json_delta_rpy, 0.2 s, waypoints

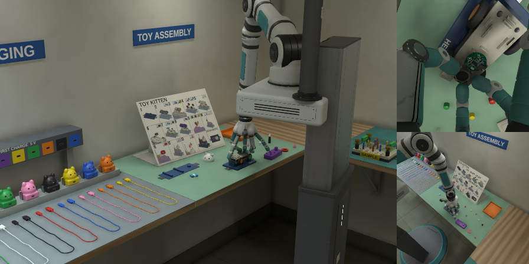R 347 -310 48, 0 0 -100, 85 -53 0, 23, tips 0 -20 132, 105 -34 136, 11 16 132, -12 15 132, -103 -33 137. Base. Camera -467 1634 811, 45 -84 -30, -88 -48 0

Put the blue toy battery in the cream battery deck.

{"arm": {"position": {"x": -0.4, "y": -0.3, "z": 8.7}, "thumb": {"thumb_x": 0.0, "thumb_y": -0.1, "thumb_z": -0.1}, "index": {"index_x": 5.8, "index_y": -1.6, "index_z": -5.2}, "middle": {"middle_x": 0.1, "middle_y": 0.5, "middle_z": 0.0}, "ring": {"ring_x": -0.5, "ring_y": 0.4, "ring_z": 0.0}, "little": {"little_x": -7.7, "little_y": -3.1, "little_z": -6.2}}, "base": {"forward": 0.1, "left": 0.2, "turn_left": 0.0}}
